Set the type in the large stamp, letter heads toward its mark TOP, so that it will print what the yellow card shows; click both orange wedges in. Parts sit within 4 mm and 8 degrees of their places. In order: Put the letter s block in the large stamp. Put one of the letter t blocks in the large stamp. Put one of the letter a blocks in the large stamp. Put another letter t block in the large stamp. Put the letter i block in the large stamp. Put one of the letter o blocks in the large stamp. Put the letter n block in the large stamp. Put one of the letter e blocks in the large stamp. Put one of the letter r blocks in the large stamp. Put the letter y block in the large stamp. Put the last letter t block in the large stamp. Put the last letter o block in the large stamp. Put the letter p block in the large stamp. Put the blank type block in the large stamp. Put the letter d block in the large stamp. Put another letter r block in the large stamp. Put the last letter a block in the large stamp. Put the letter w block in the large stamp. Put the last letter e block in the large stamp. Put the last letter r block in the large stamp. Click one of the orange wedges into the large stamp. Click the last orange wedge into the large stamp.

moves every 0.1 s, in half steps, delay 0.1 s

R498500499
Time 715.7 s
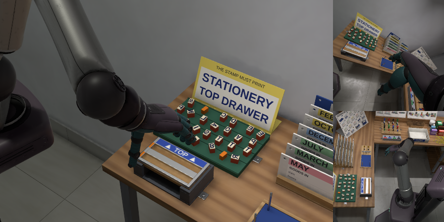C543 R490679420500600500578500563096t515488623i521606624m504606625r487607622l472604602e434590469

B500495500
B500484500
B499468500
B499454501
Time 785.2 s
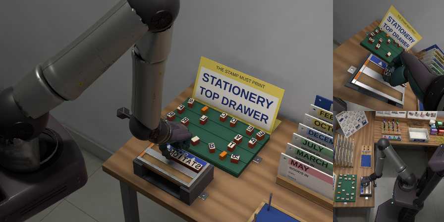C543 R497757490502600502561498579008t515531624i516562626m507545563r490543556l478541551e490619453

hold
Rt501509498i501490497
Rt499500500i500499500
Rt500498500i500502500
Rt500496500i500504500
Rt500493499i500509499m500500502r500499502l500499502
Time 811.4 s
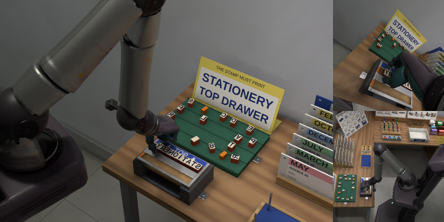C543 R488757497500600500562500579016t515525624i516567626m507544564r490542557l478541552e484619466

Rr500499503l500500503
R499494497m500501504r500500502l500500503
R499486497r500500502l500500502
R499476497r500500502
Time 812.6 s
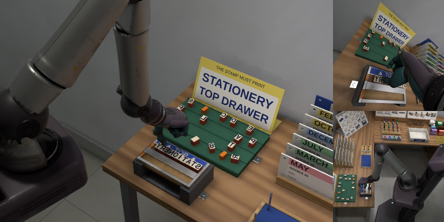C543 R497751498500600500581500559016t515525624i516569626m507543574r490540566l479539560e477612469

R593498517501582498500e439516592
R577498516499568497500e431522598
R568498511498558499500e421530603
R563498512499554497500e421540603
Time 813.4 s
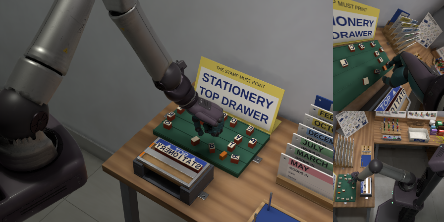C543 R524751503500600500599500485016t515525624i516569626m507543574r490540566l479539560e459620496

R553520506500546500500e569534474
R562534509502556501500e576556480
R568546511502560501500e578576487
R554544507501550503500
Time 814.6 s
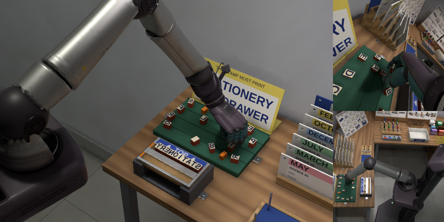C543 R541762506500600499580500440016t515525624i516569626m507543574r490540566l479539560e478636492

hold
R499506497
R497512495
R497518495
R499518497
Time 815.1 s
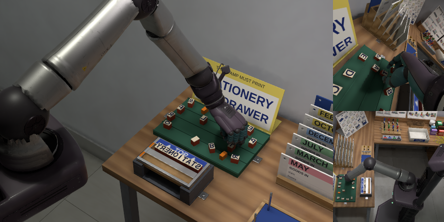C543 R541763506500600499580500440016t515525624i516569626m507543574r490540566l479539560e478637493

hold
R499506497
R499502497
hold
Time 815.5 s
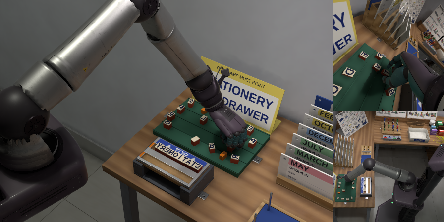C543 R541766506500600499580500440016t515525624i516569626m507543574r490540566l479539560e479639493

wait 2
R501500498t500505500i500493499
R499502497
Rt500505500i500494500
Rt500504500i500496500
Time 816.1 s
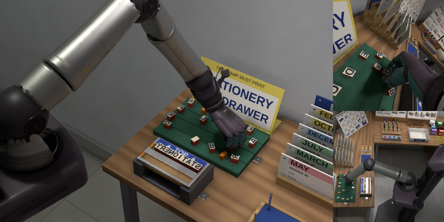C543 R541766506500600499580500440010t515529624i516563625m507543574r490540566l479539560e479640493

Rt500504500i500496500
R501498498t500504500i501495500
R501492498t500501500i500499500
R501484498t500507498i501493498m500500499r500500499l500500499
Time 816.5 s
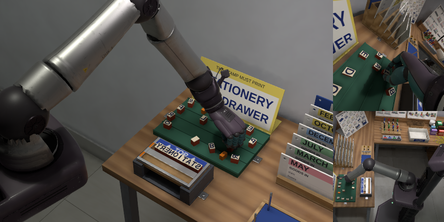C543 R541767506500600499580500440005t515532625i516560626m507543574r490540566l479539560e479640493

R499468497t501514495i502487495m500500497r500500497l501500497
R497452495t502517494i503483493
R490440486m500500497r500500497l501501497
R479434474t502517494i503483493m500500497r500500497l501501497e476438484
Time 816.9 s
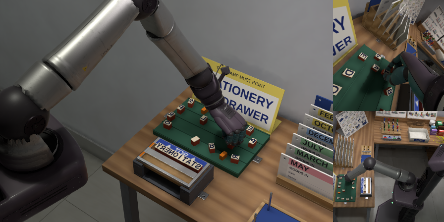C543 R541763506500600499580500440002t515534624i516558625m507544572r490540563l479539557e478636492

R456436448i502483494m500500497e461426483
R434442424m500500497r500500497l500500498e450420484
R414456401e445422487
R403470389502502501500m500500497r500501497l500500498e441434494
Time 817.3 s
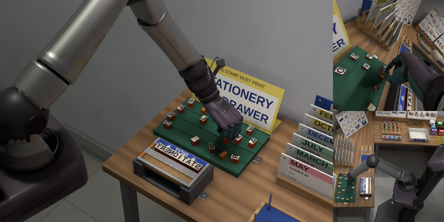C543 R535752499500600500580500440002t515534624i516558626m507544568r490540560l479540554e473625489

R397484381
R397492381i503483493m500500497l500501498
R405498390
R416502406m500501498r500501499l500501499
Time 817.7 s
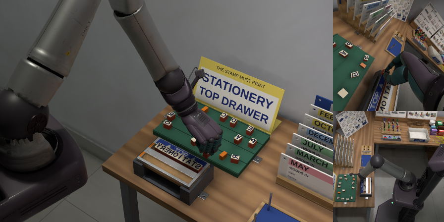C543 R521749483500600501580500440002t515534624i516558626m507544565r490541558l479540553e462615490

R441504433e454510538
R463506457e469514530
R483506480r499501499l500501499
R493508489
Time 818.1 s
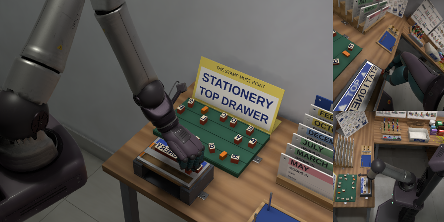C543 R508749469500600501580500440002t515534624i516558625m507545563r490541557l478541551e454616495

R499506496
R499506496
hold
hold
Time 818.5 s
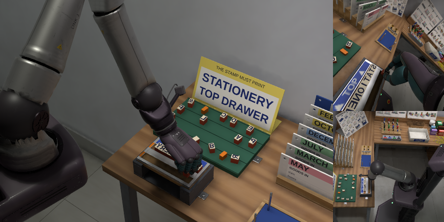C543 R507750468500600500580500440002t515534624i516558625m507545563r490542556l478542551e454617497

hold
R499502497497502497500
R499508496494504492500
R499516496
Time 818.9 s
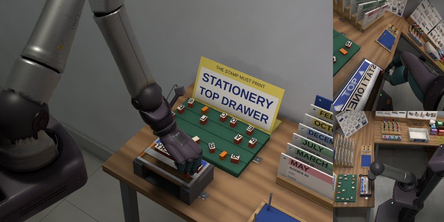C543 R507751468500600500579500439002t515534624i516558625m507545563r490542556l478542551e454617497

R501522498
R501524496
R501522496
R502518494
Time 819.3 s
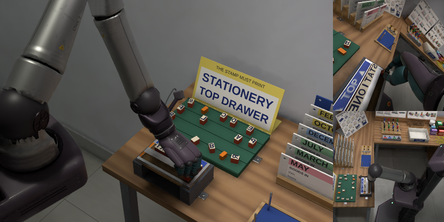C543 R507754467503600498579496438002t515534624i516558625m507545563r490542556l478542551e453622501

R504512495
hold
R501504496
hold
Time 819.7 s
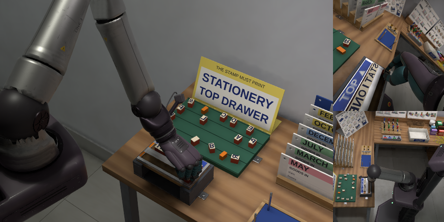C543 R508756467503600498578496438003t515534624i516558625m507545563r490542556l478542551e454625502

hold
hold
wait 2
R501498496
hold
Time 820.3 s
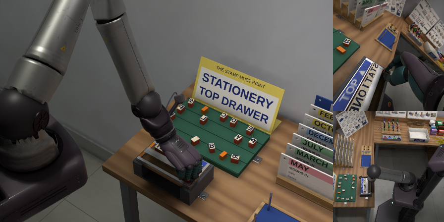C543 R508757467503600498579496438003t515534624i516558625m507545563r490542556l478542551e454625503

hold
R501500496t501509497i501492497
Rt500501500i500500501
Rt500498500i500502500
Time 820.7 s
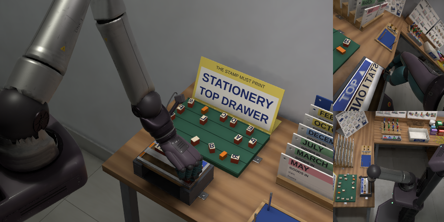C543 R508757467503600498579496438003t515533624i516558625m507545563r490542556l478542551e454625502

Rt500496500i499504500
Rt500491500i499511499m500500502r500499502l500499501
Rt500490500m500499505r501497503l501497503
Rt500495500m500499504r500499506l500499504
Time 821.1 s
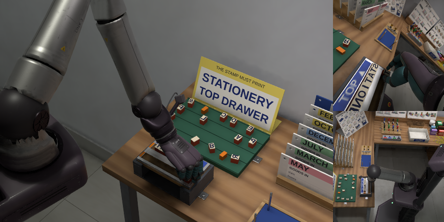C543 R508757467503600498578496438014t515526624i515566625m507545564r490541557l478541551e455625503

Ri500502500m499499506r500500504l501499503
R499494497m499500505r500500503l501500506
R499486497m500500505r500500502
R499478497m500500502r500500502
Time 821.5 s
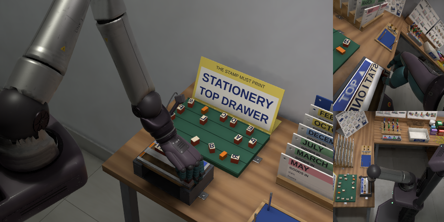C543 R508756467503600498578496438019t515523624i515570625m506543571r490540562l479539557e455625502

R499472496m500500502r500500502l500500501
R497472503m500500502r500500502
R495474517r500500502
R489482547
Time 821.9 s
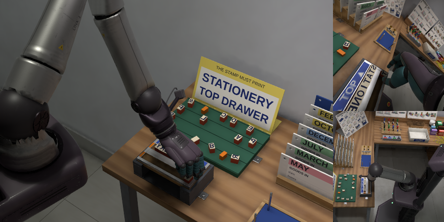C543 R508752467504600498578496438018t515523624i515570625m506543574r490540565l479539559e454621500

R483490581499498502500
R475496612501496503500
R468498635501494503500
R464498648501494503500e490498505
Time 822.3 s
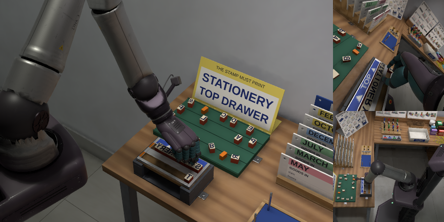C543 R505750481503600498579496439018t515523624i515570625m506543574r490540566l479539559e453616496

R462498654503494503500e488508513
R461504656503494503500
R461514656503494503500
R464530646503494503500
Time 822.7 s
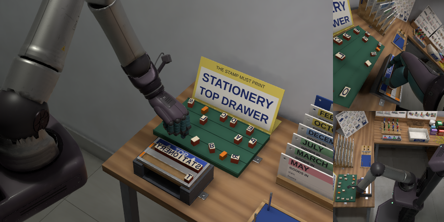C543 R499751507502600499581498442018t515523624i515570625m506543574r490540566l479539559e451617498

R469552631503494503500
R475558599
R484546564e497554535
R492528533502498501500e493534523
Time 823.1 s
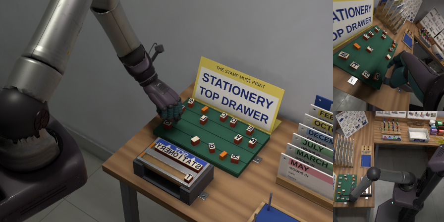C543 R494759527500600500583499444018t515523624i515570625m506543574r490540566l479539559e452627505

R496516511e496520513
R499512502
hold
R501506498
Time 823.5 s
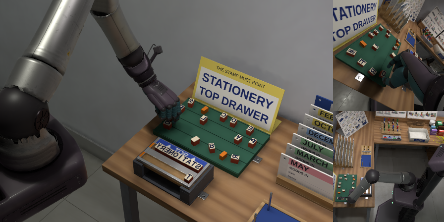C543 R493762530500600500583500445018t515523624i515570625m506543574r490540566l479539559e451631508

hold
hold
hold
R499506497
R496514499
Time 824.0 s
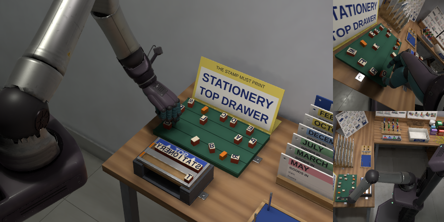C543 R493762530500600500583500445018t515523624i515570625m506543574r490540566l479539559e451632508

R496520499
R498518499
R501512498
hold
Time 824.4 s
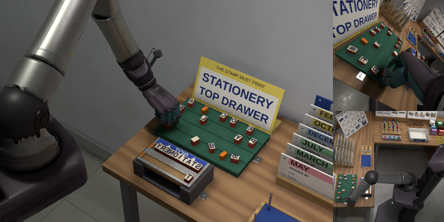C543 R493766531500600500583500445018t515523624i515570625m506543574r490540566l479539559e451634509

hold
R499500496
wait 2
R499500497t500505500i500496500
R499502497
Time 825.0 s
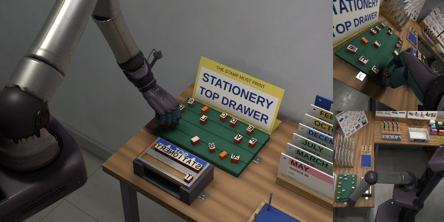C543 R493766531500600500583500445018t515523624i515570625m506543574r490540566l479539559e452635509

Rt500505500i500495500
Rt500504500i500495500
R501492498t500504500i500495500
R501484498t500504500i500495500
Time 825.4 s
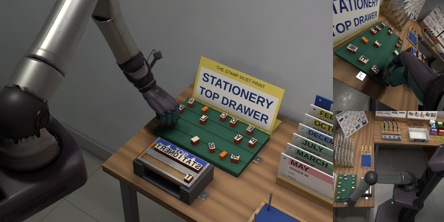C543 R493767531500600500583500445010t515529624i515565625m506543574r490540566l479539559e452635509

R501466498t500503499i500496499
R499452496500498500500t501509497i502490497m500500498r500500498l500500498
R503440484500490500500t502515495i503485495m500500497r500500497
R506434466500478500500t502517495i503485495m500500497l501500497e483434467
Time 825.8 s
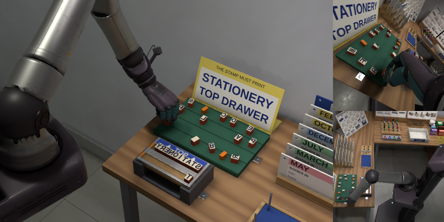C543 R493761531500600500584500445008t515530624i516563625m506543573r490540565l479539558e452632508

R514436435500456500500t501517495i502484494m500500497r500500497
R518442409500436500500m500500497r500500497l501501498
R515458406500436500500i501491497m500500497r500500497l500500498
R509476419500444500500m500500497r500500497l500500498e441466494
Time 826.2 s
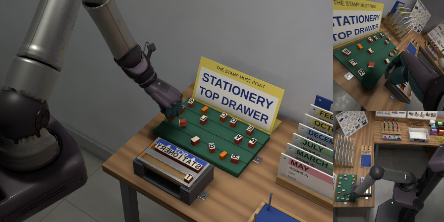C543 R496751520501600500595499468000t516541621i517552622m507543569r490540561l479540555e448620502

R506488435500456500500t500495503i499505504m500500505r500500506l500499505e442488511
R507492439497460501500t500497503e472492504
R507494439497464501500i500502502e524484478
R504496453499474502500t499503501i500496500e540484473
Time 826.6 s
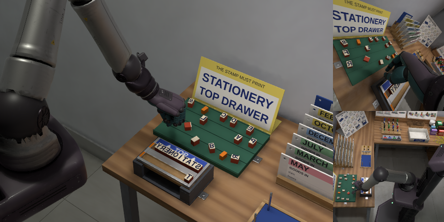C543 R497749510500600500600499495000t515538624i516557626m507543573r490540566l479539559e440615501

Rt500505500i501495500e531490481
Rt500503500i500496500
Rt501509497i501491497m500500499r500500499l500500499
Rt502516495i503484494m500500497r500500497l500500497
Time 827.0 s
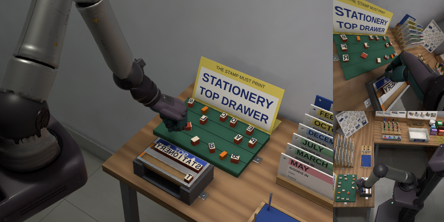C543 R498749505500600500600500503000t515541625i516553626m507543574r490540566l479539560e445613498

Rt501513496i502488496l501500497
R501500498500498500500t501508497i501492497
R502502501502490501500t500499499i499500499l501500500
R506506506506478500500t500487499i498515501m500500502r500500502l500500502
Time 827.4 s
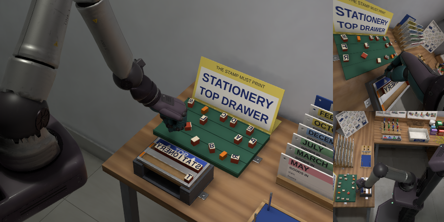C543 R498749506500600500600500504000t515541625i517551625m507543571r490540563l479539557e445613497

R512510514512460502500t500483499i498522501m500500503
R517514524518444504500i498518500
R521516534521430507500i499509499r500500501l500500501
R521520540524420510500
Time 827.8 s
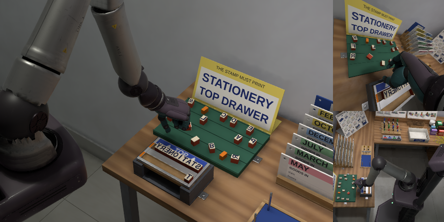C543 R500751508498600505596501527017t515524624i515570626m507543574r490540565l479539559e458613491

R522520543523414514500
R522520543522414515500
R526518538520418517500
R523516533516428516500
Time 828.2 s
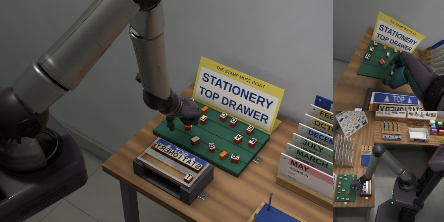C543 R502755516485598513573502568020t515523624i515571626m507543574r490540566l479539560e482618470

R525514527515436513500t500501501
R528512526511442512500e594704257
R533510527511442512500e563740289
R536508530510438514500e531746357
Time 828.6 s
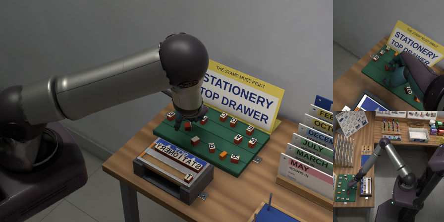C543 R504758522472596511543502590019t515523625i515571626m507543574r490540566l479539560e503639436

R531508535509434518500e509718438
R524512537507432519500e501674511
R519514533504436520500
R509512524503452516500
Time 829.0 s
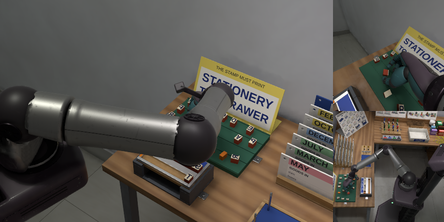C543 R510760527462592502508501600019t515524625i515571626m507543574r490540566l479539560e507675420

R502508513503470511500
R498506506
R497506501
R498506499
